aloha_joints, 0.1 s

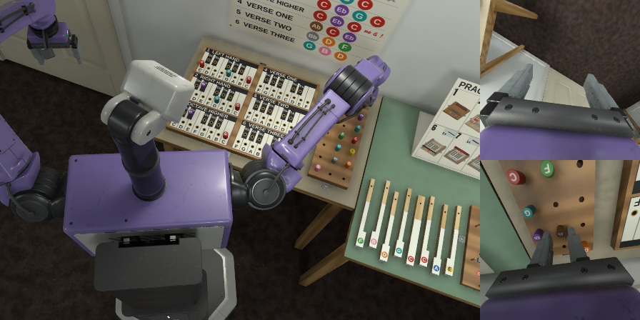R joints 129 42 -23 71 7 -55 -3, 440 -630 65, 0 0 -100, 41 91 0, 29. L joints 151 25 16 97 -12 -74 40, 521 271 254, 0 0 -100, 0 100 0, 94. Torso joints 735. Base. Camera -269 -92 1290, 40 -11 -91, -8 -99 8
[2.641, 0.429, 0.280, 1.688, -0.210, -1.298, 0.703, 1.00, 2.257, 0.737, -0.404, 1.246, 0.131, -0.957, -0.060, 0.31, 0.735, 0.000, 0.000, 0.000]

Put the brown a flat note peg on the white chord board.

[2.641, 0.429, 0.280, 1.688, -0.210, -1.298, 0.703, 1.00, 2.245, 0.739, -0.397, 1.244, 0.130, -0.948, -0.061, 0.31, 0.735, 0.000, 0.000, 0.000]
